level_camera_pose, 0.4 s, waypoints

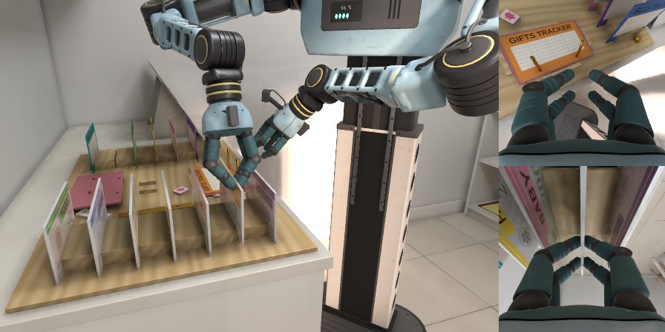R -31 229 550, 9 96 -28, 95 0 30, 0, tips 19 -6 129, 19 7 130, -19 7 130, -19 -6 130. L 26 254 839, -62 71 32, 20 -25 95, 19, tips 19 18 131, 19 -18 131, -19 -18 131, -19 18 131. Base. Camera 1140, -1 34 94, 100 2 0
R492557388509596472595500530000t500500500i500500500m500500500r500500500 L506564460438571532520475595019t500500500i500500500m500500500r500500500 B500500500

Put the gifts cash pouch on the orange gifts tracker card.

R490535392520595476595488530000t500531475i500455454m500455453r500543454 L506564460438571532520475595020r500500499
